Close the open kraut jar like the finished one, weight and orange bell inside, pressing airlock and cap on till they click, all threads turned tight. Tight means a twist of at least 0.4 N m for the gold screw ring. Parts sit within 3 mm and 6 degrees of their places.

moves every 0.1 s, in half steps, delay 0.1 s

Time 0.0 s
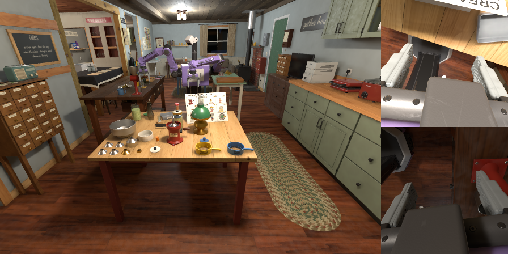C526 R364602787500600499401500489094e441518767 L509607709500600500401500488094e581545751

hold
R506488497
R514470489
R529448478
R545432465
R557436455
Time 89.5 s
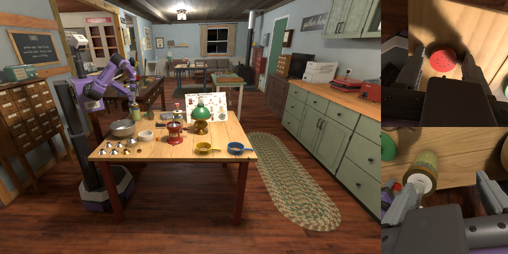C526 R368620666500600500496500400094e371530589 L334686732500600501600500498060e264586739

R576542368498520500500e525508392
R578546370498522500500e521514394
R578552372500522500500e520518397
R578554372498522500500e517524401
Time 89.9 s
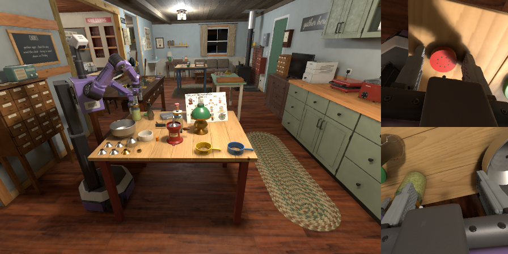C526 R380626646500600500485500401094e375531572 L334686732500600501600500498060e264586739

R577558374498520500500e515530404
R577560374498520500500e511534406
R577560374498520498500e508538409
R579560374498522498500e504540412
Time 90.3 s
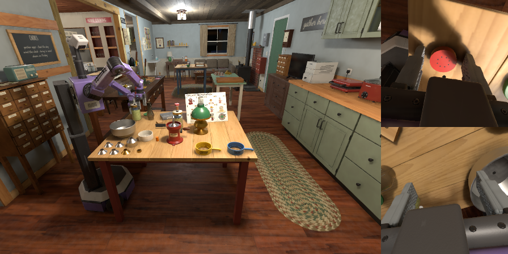C526 R392634627499600501474500403094e378535557 L334686732500600501600500498060e264586739

R577558374498522498500e500544413
R576558372498522498500e495546416
R576558372498522498500e491546420
R578556370498522498500e488546425
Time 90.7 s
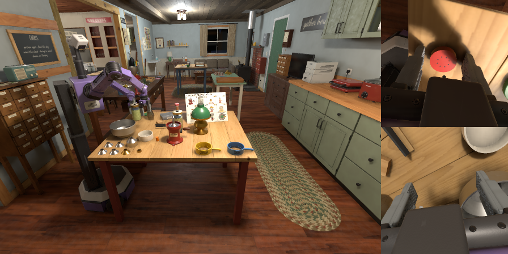C526 R404642609500600501463500407094e378542543 L334686732500600501600500498060e264586739

R576556370498520500500e488544433
R574558371498520500500e489546441
R570566373498520500500e495536460
R567576380498522498500e504522487
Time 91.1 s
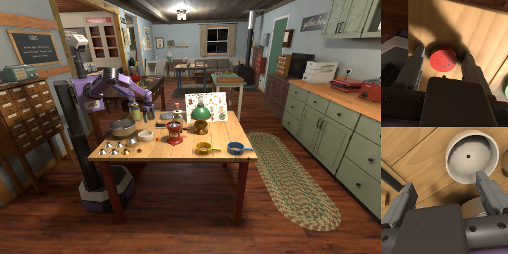C526 R415651590499600501453500411094e376549532 L334686732500600501600500498060e264586739

R555582400498520498500e516514509
R541582423498518498500 L500500500
R526560453
R514536475
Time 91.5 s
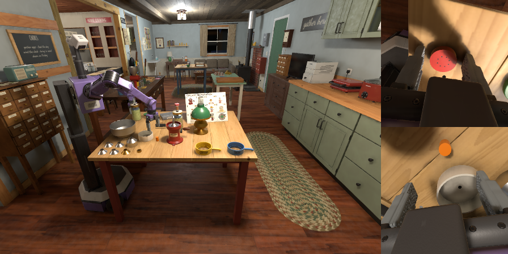C526 R424662574499600500444500417094e378553531 L334686732500600501600500498060e264586739

hold
hold
hold
hold
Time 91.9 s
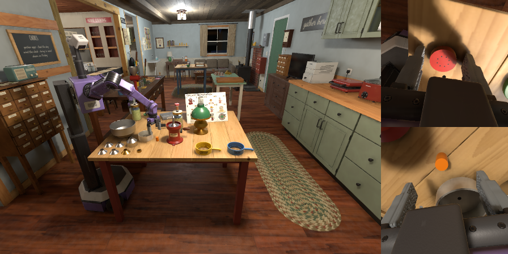C526 R426667571500600500442500418094e379555532 L334686732500600501600500498060e264586739

R509514496
R517528491500500500482
R521548490
R519562490500500500467
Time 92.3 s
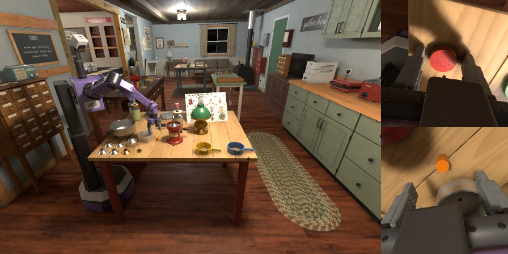C526 R427668571500600500442500418079e380556532 L334686732500600501600500498060e264586739

R513562494e521546506
R507554495
R502534498
R500518498
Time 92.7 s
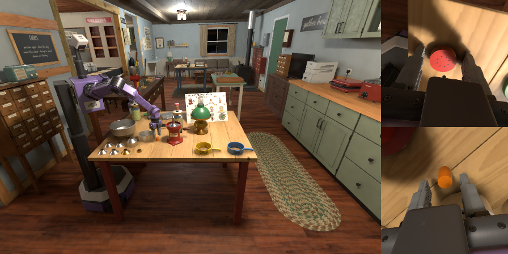C526 R429677570499600500442499418046e384562533 L334686732500600501600500498060e264586739

hold
hold
hold
R500500500500500500474
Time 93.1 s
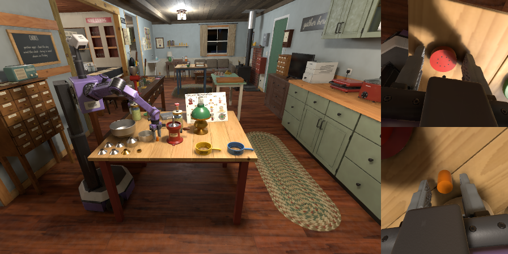C526 R429680570500600500442500418046e384564534 L334686732500600501600500498060e264586739

hold
hold
hold
R500496502
R497472505500498500497
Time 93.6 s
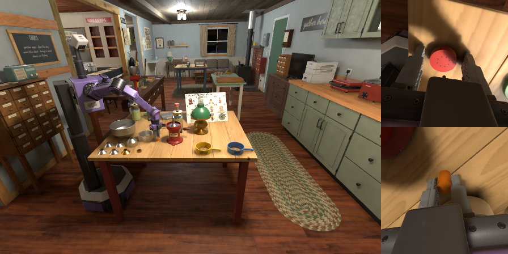C526 R429680570500600500442500418023e384564534 L334686732500600501600500498060e264586739

R494444511500494500500
R481412530500490500500e472444489
R469394552500486500500e469430500
R455388575500484500500e472426511
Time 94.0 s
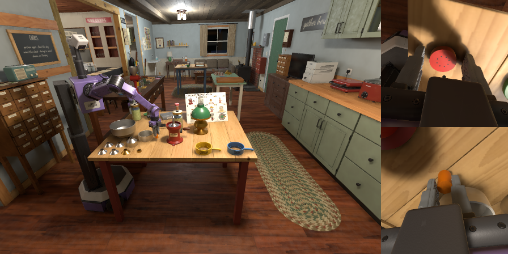C526 R428671572500600500445500417023e382560533 L334686732500600501600500498060e264586739

R446394591500482500500e476426523
R439402601500482502500e479432532
R434408608500482502500e483438538
R433414612500482502500e486442545
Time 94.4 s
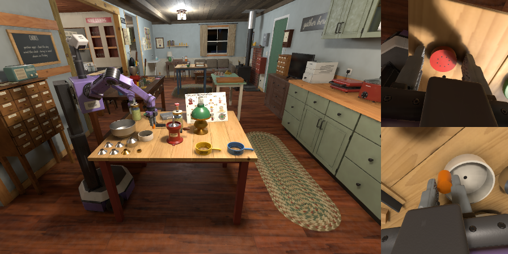C526 R420655585501600500452500412023e378549535 L334686732500600501600500498060e264586739

R429418615500482500500e489446549
R428422617500482500500e490450555
R426426617500482500500e490454559
R426426617500482502500e489456563
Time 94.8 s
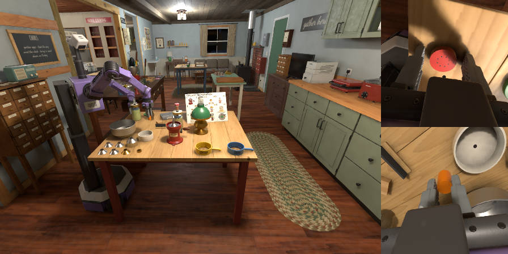C526 R410643602501600500461500408023e376540542 L334686732500600501600500498060e264586739

R426426617500480502500e490458565
R424426618500480502500e488460567
R424428618500480502500e485462572
R422428618502482502500e483464574
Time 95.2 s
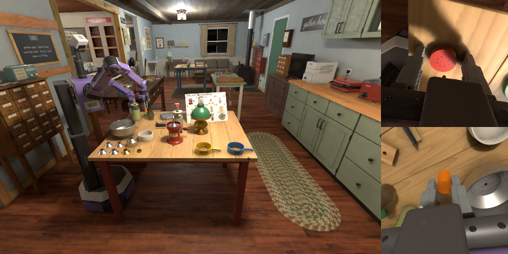C526 R399631620501600499470500405023e374533552 L334686732500600501600500498060e264586739

R422428620502482502500e480468577
R420430620502482502500e480472579
R420434620502482502500e479476583
R418438621502482502500e477480588
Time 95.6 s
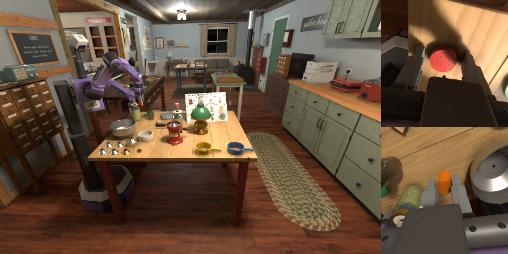C526 R387621637501600500479500402023e371527564 L334686732500600501600500498060e264586739

R419442623500482502500e474484592
R417448625500482502500e473490598
R418454629500480502500e472498603
R418464631502480500500e471506607
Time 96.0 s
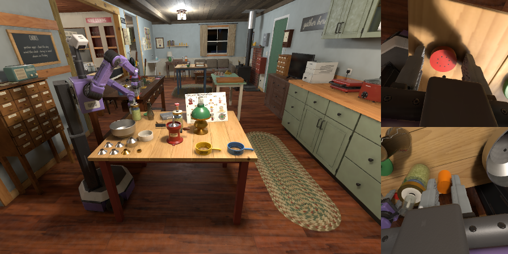C526 R375612656500600499489499401023e367524577 L334686732500600501600500498060e264586739

R419472633502482500500e469514609
R420488631502482500500
R425504625502482502500
R438528603502484502500
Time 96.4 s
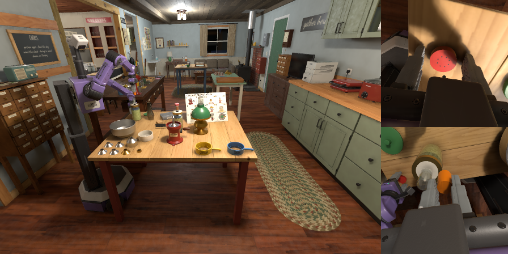C526 R363608675501600499498499400023e362525594 L334686732500600501600500498060e264586739

R455544577502486502500
R476542545
R490528522
hold
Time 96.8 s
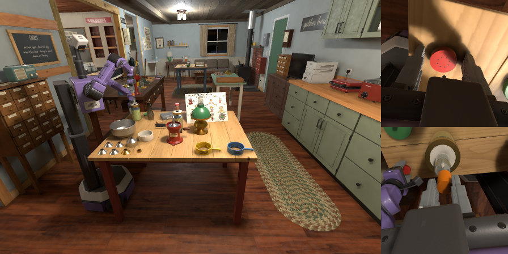C526 R356613687500600500505500400023e358531607 L334686732500600501600500498060e264586739

hold
hold
hold
R500514500
R500528498
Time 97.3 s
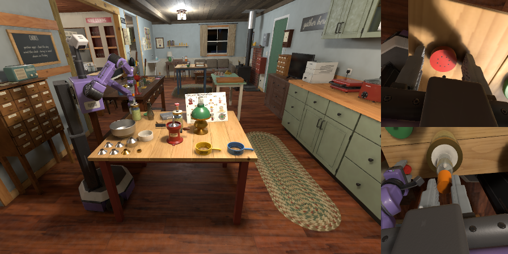C526 R355614688500600500506500400023e358531609 L334686732500600501600500498060e264586739

R500542498e510514510
R500548498e510516512
R500550500e510518512
R500548500
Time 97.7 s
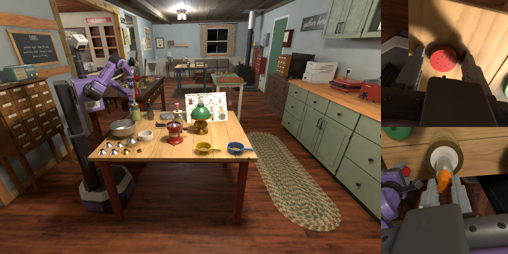C526 R355619688500600500506500400023e359533610 L334686732500600501600500498060e264586739

R498534500
hold
hold
R500502498
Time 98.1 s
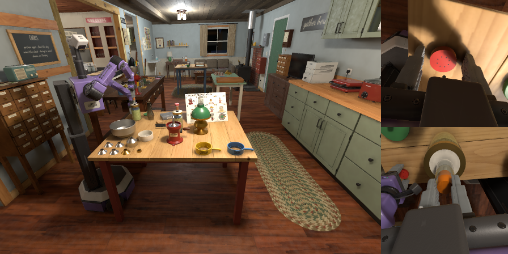C526 R355625688500600500506500400023e360535612 L334686732500600501600500498060e264586739

hold
hold
L500500500500500500471
hold
R500500500
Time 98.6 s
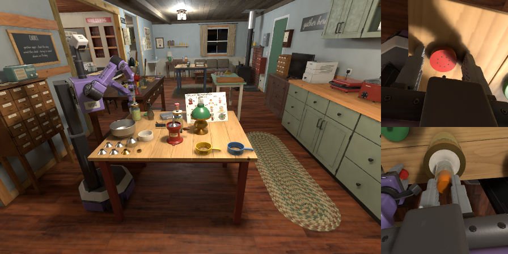C526 R355625687500600500506500400023e360535612 L334686732500600501600500498060e264586739

hold
R500500500500500500510 L500494500
R500500500500500500508 L500472498
R500496498 L503442493
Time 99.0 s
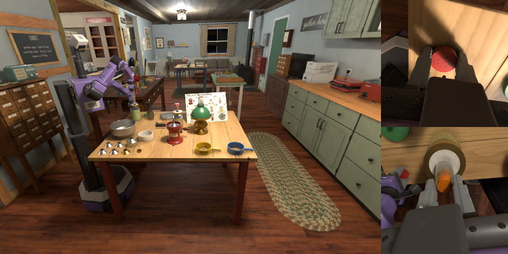C526 R355625688500600500506500400033e360535612 L334686732500600501600500498039e264586739

R501476496 L507406482
R506454489 L512380467
R522432465 L518364452
R540424440500500500532e517460428 L522360441
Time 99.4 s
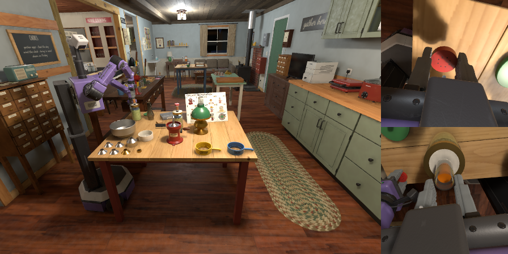C526 R356623687500600500506500400031e360534611 L335675730501600501600499498039e261580739

R555428413e527460404 L527358436
R568436396500500500540e532464388 L531360433
R574448385500500500531e533470380 L534360433
R577460378e532478376 L534362431
